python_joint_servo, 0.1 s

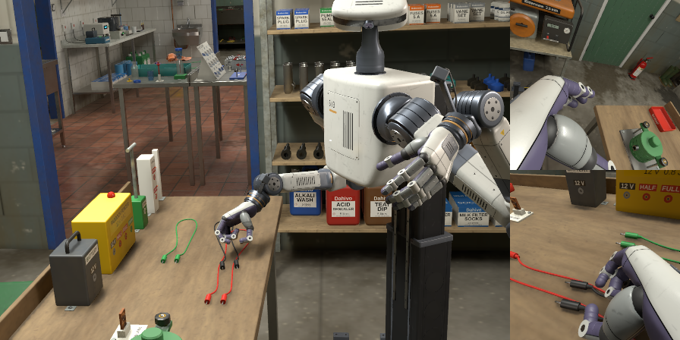R joints -34 17 5 131 34 -43 32, 372 -190 46, 25 62 -74, 95 -32 6, 13, tips 18 27 106, 17 67 108, 6 43 74, -10 40 66, -21 39 60. L joints -33 48 90 136 79 -87 85, 326 492 426, 73 -44 -52, -46 -88 11, 96, tips 15 12 123, 21 -106 124, 4 -106 125, -13 -107 122, -28 -104 102. Torso joints 788. Base. Camera 949 1422 782, -36 -89 -29, -92 38 -4
right.servo_j([-0.601, 0.288, 0.087, 2.288, 0.601, -0.742, 0.560])
right.gripper.move(0.013)
right.move_thumb(0.018, 0.027, 0.106)
right.move_index(0.017, 0.067, 0.108)
right.move_middle(0.006, 0.043, 0.074)
right.move_ring(-0.010, 0.040, 0.066)
right.move_little(-0.021, 0.039, 0.060)
left.servo_j([-0.571, 0.831, 1.564, 2.377, 1.384, -1.522, 1.485])
left.gripper.move(0.096)
left.move_thumb(0.015, 0.012, 0.123)
left.move_index(0.021, -0.106, 0.124)
left.move_middle(0.004, -0.106, 0.125)
left.move_ring(-0.013, -0.107, 0.122)
left.move_little(-0.028, -0.104, 0.102)
torso.move(0.788)
base.move(0.000, 0.000, 0.000)

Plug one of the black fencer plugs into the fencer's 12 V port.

right.servo_j([-0.553, 0.172, -0.018, 2.323, 0.250, -0.843, 0.586])
right.move_middle(0.006, 0.044, 0.075)
right.move_ring(-0.010, 0.040, 0.067)
left.servo_j([-0.571, 0.835, 1.565, 2.379, 1.385, -1.523, 1.488])
